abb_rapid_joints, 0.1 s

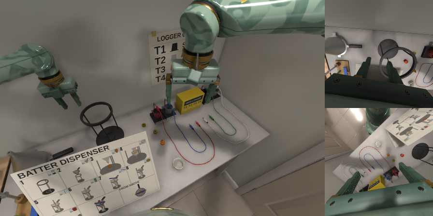R joints 116 26 -104 105 -99 98 -135, 403 -83 1258, 0 0 -100, 0 100 0, 110. L joints 87 56 -91 80 120 -102 74, 505 388 1131, 0 -1 -100, 31 -95 1, 44. Torso joints 500. Base. Head 0 47. Camera 104 -1 1538, 68 0 -73, -1 -100 0
T_ROB_R: MoveAbsJ [116.3,25.7,-104.4,104.6,-99.1,98.2,-135.4], vmax, fine, tool0;
T_ROB_R: g_MoveTo 110.0;
T_ROB_L: MoveAbsJ [87.0,55.6,-90.6,79.9,120.5,-102.1,74.1], vmax, fine, tool0;
T_ROB_L: g_MoveTo 44.4;
Set_torso [500.2];
Set_base [0.0,0.0,0.0];
Set_head [-0.3,47.1];

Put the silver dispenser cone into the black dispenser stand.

T_ROB_L: MoveAbsJ [85.8,59.7,-92.0,81.2,119.2,-99.1,85.0], vmax, fine, tool0;
T_ROB_L: g_MoveTo 53.9;
